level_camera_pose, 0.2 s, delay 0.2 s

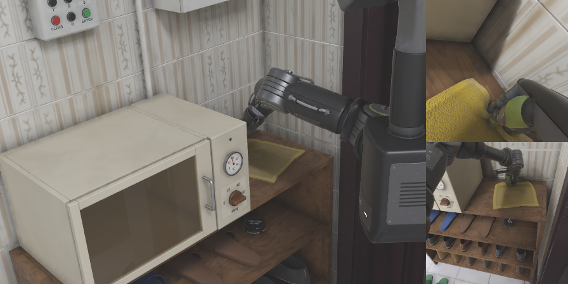R 9 823 1608, -1 100 1, -87 -1 49, 0, tips 14 44 112, 27 55 111, 6 59 115, -11 49 110, -27 52 98. Camera 1081, -3 44 90, 100 7 0
R502706652499600501413499549000t500500500i500500500m500500500r500500500l500500500

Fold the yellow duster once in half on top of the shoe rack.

R507701649476596513416473547000t506530486i496490495m500490496r500503501l499501500
